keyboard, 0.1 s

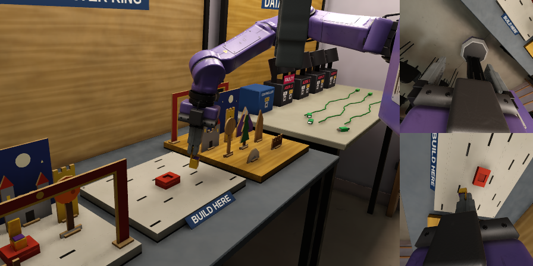R -4 336 833, -13 99 -2, -97 -12 22, 4. L 111 42 437, 0 100 0, 19 0 98, 94. Base. Camera 1283, 1 33 94, 100 -4 0

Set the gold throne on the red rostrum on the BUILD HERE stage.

R> a8 w1 e4 x3
